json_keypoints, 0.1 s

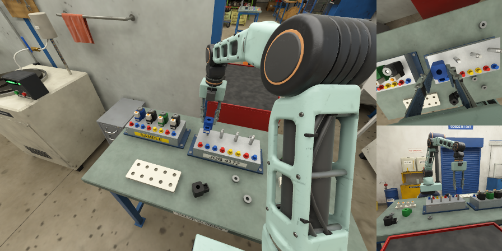R 530 218 180, 0 0 -100, 0 -100 0, 41. Base. Head 17 44. Camera -1 159 640, 69 21 -69, 29 -96 0
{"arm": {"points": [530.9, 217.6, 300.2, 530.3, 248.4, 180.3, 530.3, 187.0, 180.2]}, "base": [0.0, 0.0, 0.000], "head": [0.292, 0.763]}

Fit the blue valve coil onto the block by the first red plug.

{"arm": {"points": [530.7, 217.5, 289.2, 530.3, 243.0, 169.3, 530.3, 192.4, 169.2]}, "base": [-0.1, 0.0, 0.000]}
